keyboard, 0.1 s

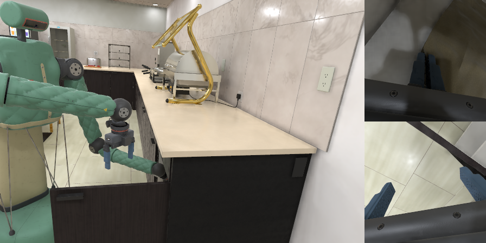R -218 419 827, 0 100 0, 53 0 85, 110. L 59 831 1353, 74 61 28, 44 -11 -89, 5. Camera 1248, 2 28 96, 100 -8 0

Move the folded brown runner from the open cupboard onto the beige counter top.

L> d1 s1 x1
